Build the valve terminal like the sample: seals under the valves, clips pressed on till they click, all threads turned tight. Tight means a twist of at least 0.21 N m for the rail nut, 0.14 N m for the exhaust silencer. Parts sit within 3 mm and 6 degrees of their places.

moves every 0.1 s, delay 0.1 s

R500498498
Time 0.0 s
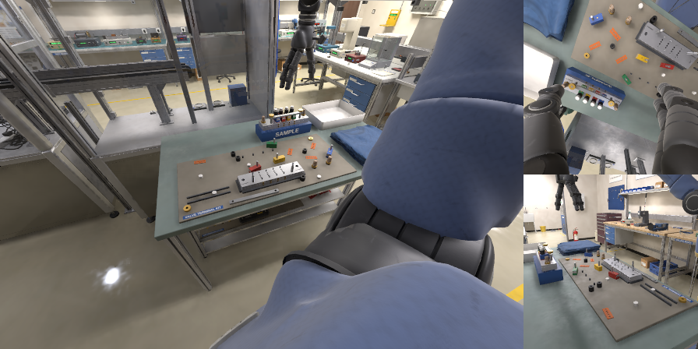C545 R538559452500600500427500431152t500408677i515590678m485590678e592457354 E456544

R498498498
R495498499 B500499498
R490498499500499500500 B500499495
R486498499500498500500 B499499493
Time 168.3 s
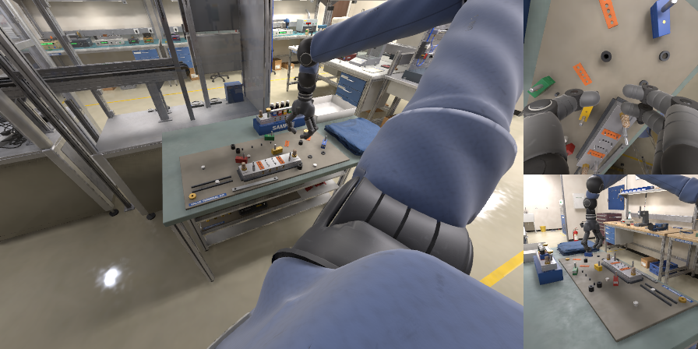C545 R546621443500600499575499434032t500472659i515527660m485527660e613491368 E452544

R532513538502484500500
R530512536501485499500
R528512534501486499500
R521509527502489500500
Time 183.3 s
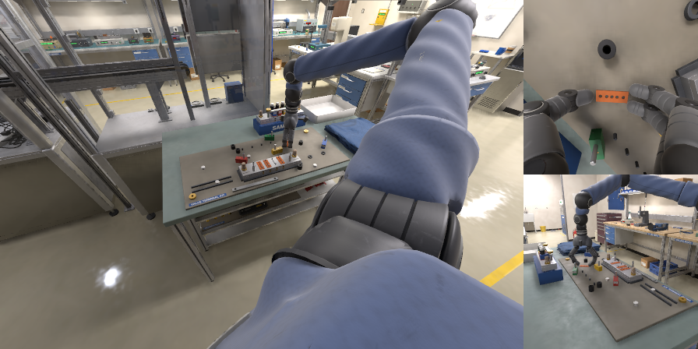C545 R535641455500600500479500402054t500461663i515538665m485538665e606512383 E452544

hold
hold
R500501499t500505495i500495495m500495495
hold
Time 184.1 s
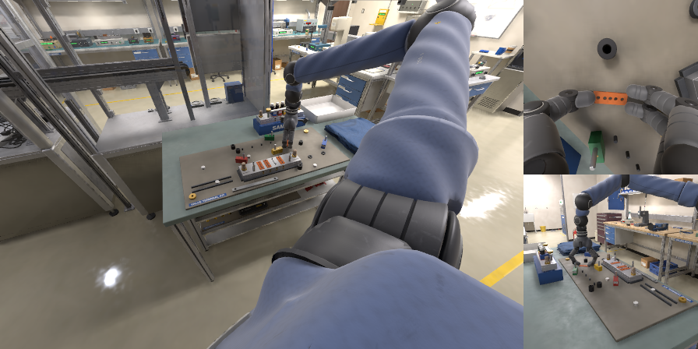C545 R534642455500600500479500402046t500465659i515532660m485533660e606513383 E452544

Rt500501503m500497499
R500499498t500503499i500497499m500496499
R500500498t500503498
Ri500498500
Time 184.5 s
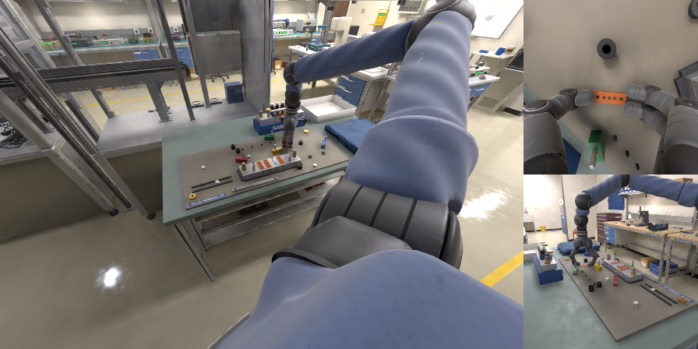C545 R534642455500600500479500402045t500463662i515530659m485532660e606513383 E452544

Rt500503498
hold
hold
R500499499
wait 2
R500495498
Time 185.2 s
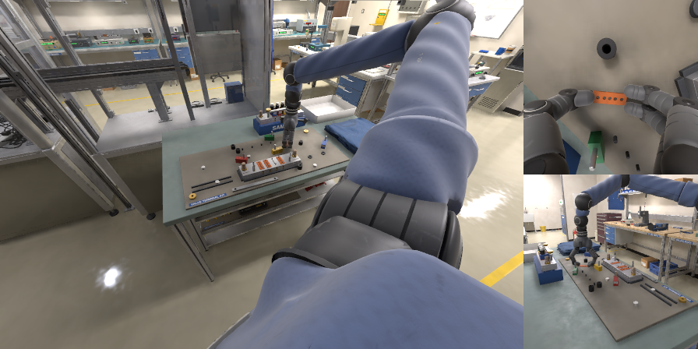C545 R534642455500600500479500402044t500464660i515529659m485532660e606513384 E452544

R500489498
R499480497
R497473493500498500500
R491469480500493500500
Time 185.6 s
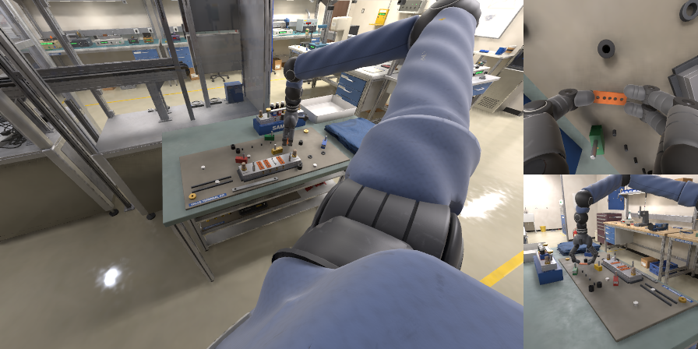C545 R534637454500600500480500402044t500464660i515529659m485532660e607512382 E452544

R485468465500489499500
R480474455500485499500
R478481450499483500500
R477486448499482500500
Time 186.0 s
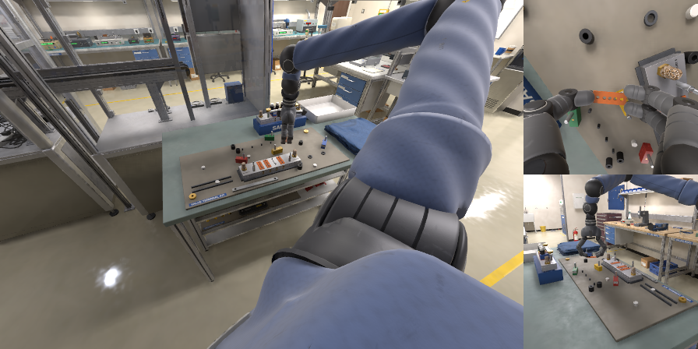C545 R528626440500600501497501400044t500464660i515529659m485532660e609504378 E452544

R477487448499482500500
R476488447499482500500
R477492448498482500500
R480506455498485500500
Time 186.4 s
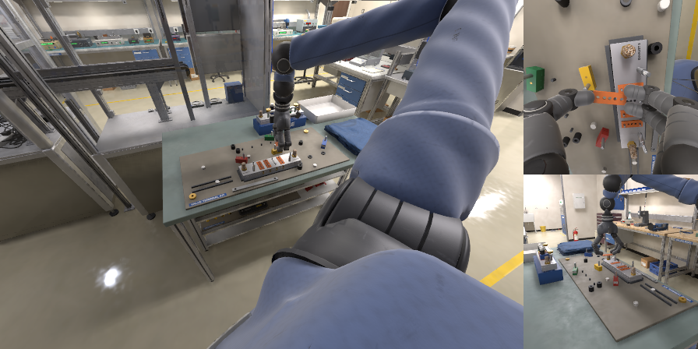C545 R518621418501600502523501403044t500464660i515529659m485532660e610499374 E452544

R485520466499488501500
R492525480499493501500m500494498
R497519492
R499509497
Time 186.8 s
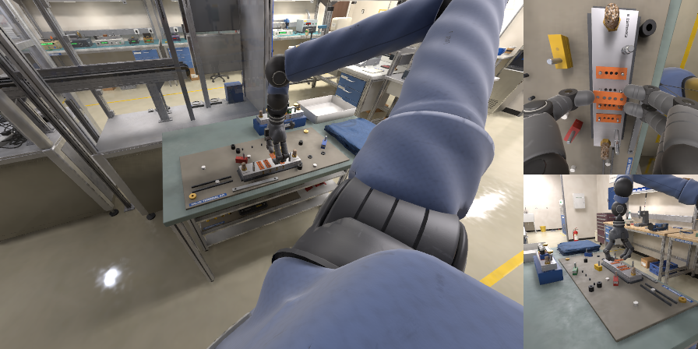C545 R513629407500600501537500407044t500464660i515529659m485532660e609501377 E452544

hold
hold
R500498499
hold
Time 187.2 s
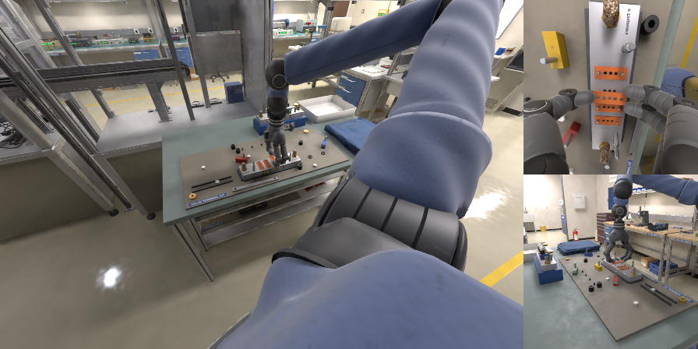C545 R513631406500600500537500407045t500463660i515529659m485532660e608502378 E452544

hold
hold
R500499499
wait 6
R501499499500499500500
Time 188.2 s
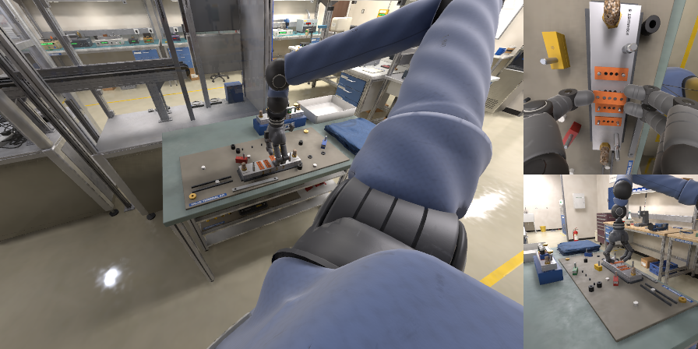C545 R513631407500600500537500407045t500463660i515529659m485532660e608502378 E452544

R502500499500497500500
R502501499500496500500
R502502500500497500500
R501503499
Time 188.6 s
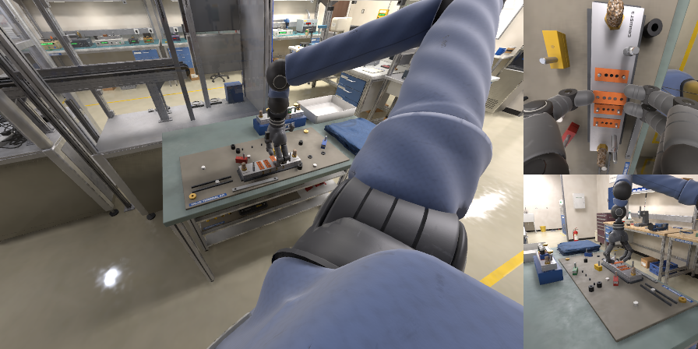C545 R514632407500600500541500409045t500463660i515529659m485532660e609503378 E452544

R500504499
hold
R500500499
hold
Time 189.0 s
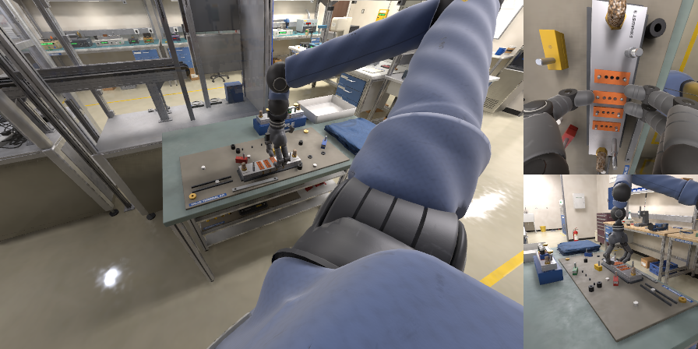C545 R514633407500600500541500409045t500463660i515529659m485532660e609504378 E452544

hold
R500500498
R500501499
R500502499
R500501499
hold
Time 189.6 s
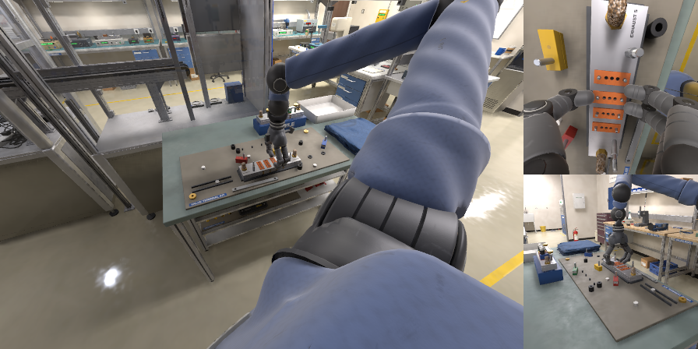C545 R514634407500600500541500409045t500463660i515529659m485532660e609504379 E452544

hold
R499499498
hold
Rt500502499m500496498
R500498499t500501500m500499500
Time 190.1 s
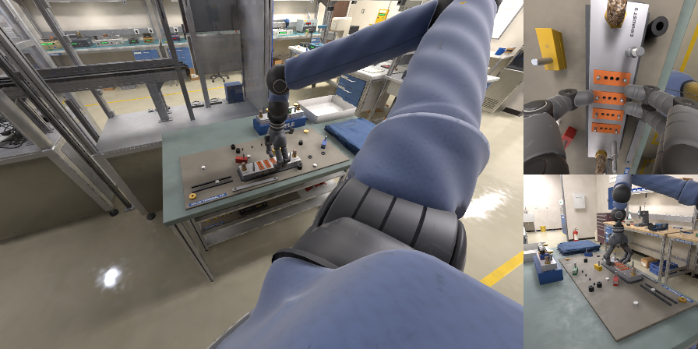C545 R514635407500600500541500409045t500463660i515529659m485532660e609505379 E452544

Rt500499501i500501500m500501500
Rt500498502i500502500m500503500
Rt500496506i500504500m500504502
Rt500496506i500507504m500505505
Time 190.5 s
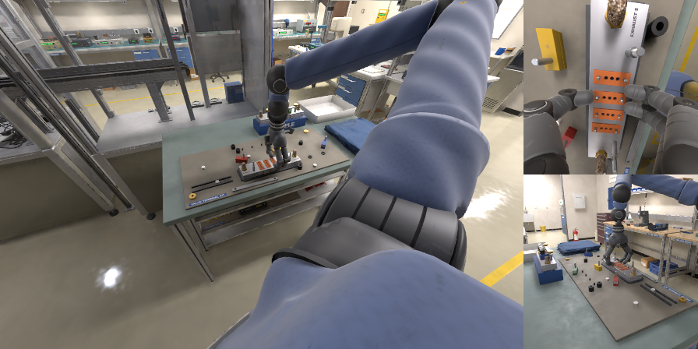C545 R514635407500600500541500409046t500463661i515529659m485533660e609505379 E452544

Rt500495506m500504505
Rt500493505i500504504
Rt500494502
Rt500491502
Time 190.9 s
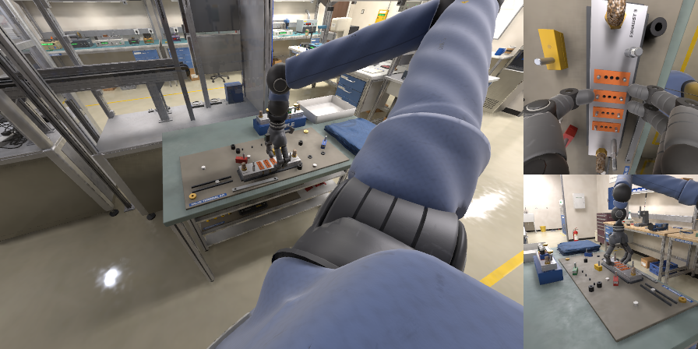C545 R514634407500600501541501409052t500463665i515536663m485538665e609504379 E452544

Rt500495499
Rt500495498
hold
Rt500496500
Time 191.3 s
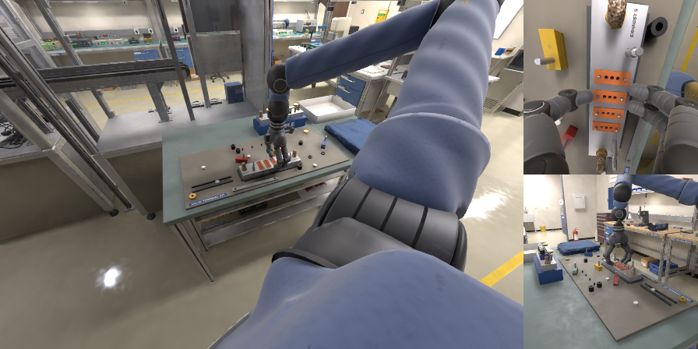C545 R514634407499600501541501409054t500461662i515536664m485538666e609505379 E452544

hold
Rt500501500
R500495499t500502501
R500489499t500502502
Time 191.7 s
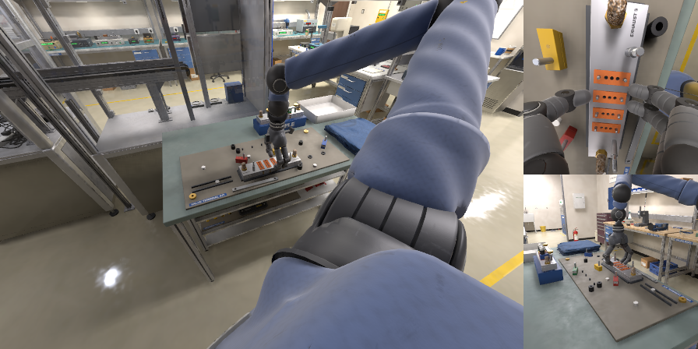C545 R514634407500600500541500409057t500458662i515536663m485538666e609504379 E452544

R500481499i500501501
R500475498t500501501i500501501
R500477498i500501501
R500485498
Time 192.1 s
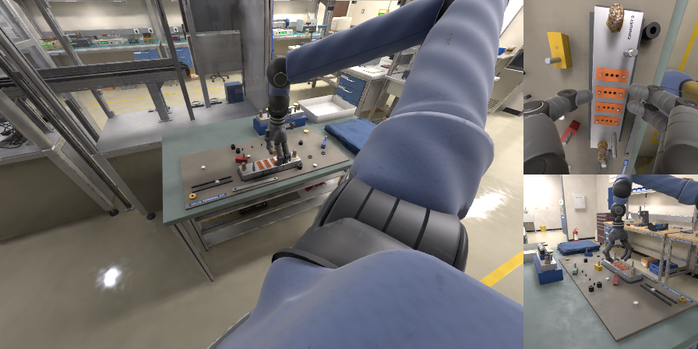C545 R514628407500600500541500409055t500460664i515537664m485538666e610501376 E452544

R499493499
hold
R500498499
hold
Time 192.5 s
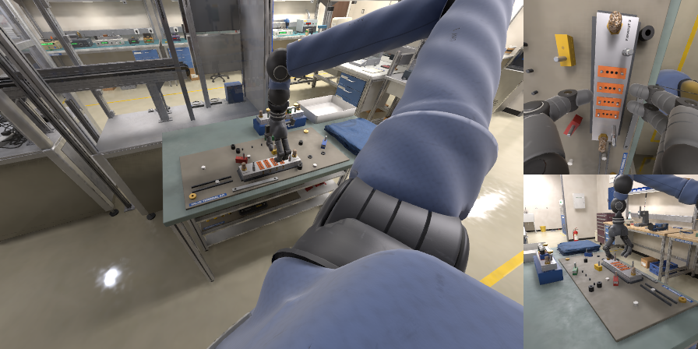C545 R514624407500600500541500409055t500460664i515538665m485538666e610499375 E452544

Ri500501501
Rt500493506i500507506m500506505
Rt500476513i500523513m500523512
Rt500462513i500539513m500539513
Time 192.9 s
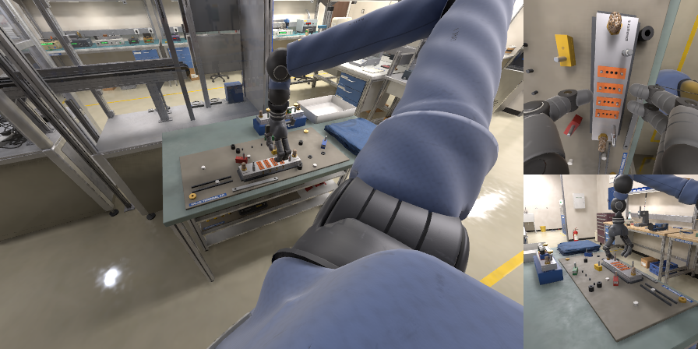C545 R514624407500600500541500409058t500459666i515540667m485540667e610499375 E452544

Rt500460507i500537508m500537508
Ri500529500m500529500
Rt500489499i500515498m500515498
Rt500494499
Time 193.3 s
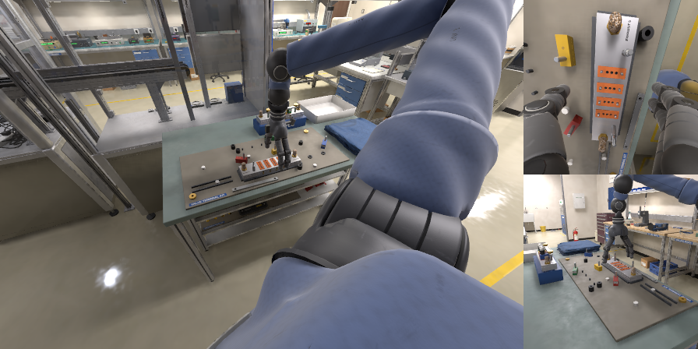C545 R514624407500600500541500409147t500414678i515584680m485583679e610499375 E452544

Rt500496499
hold
R500497499t500506499i500493500m500492500
R500491499t500512499i500488500m500487500
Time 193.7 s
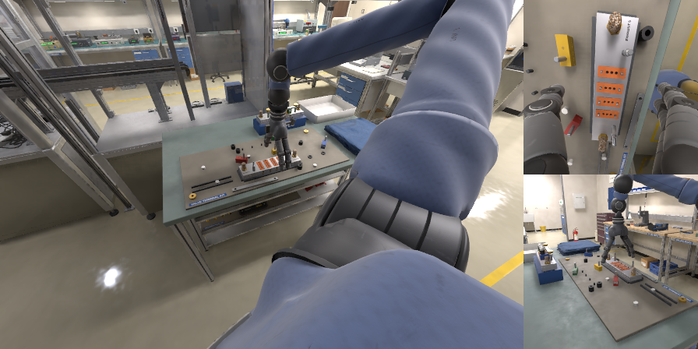C545 R514624407500600500541500409152t500408677i515590678m485590678e610499375 E452544

R504485501500501500500t500511499i500488500m500488500
R513480507500505500500t500509500i500489500m500489500
R525482514500509500500t500507500i500489500m500488500
R535490520500512500500t500507500i500489500m500488500
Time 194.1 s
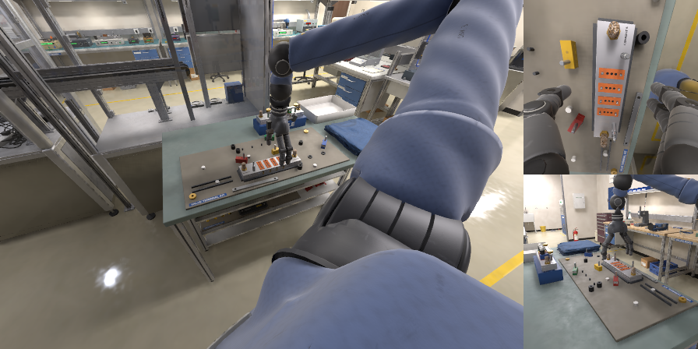C545 R516619409500600500539500408132t500421677i515576678m485576678e612497372 E452544

R540498523500513499500t500506500i500489500m500488500
R542501525500514499500t500507500i500489500m500488500e515498486
R543501525501515499500t500507500i500489500m500488500
R542501524501515499500t500508500i500489500m500488500
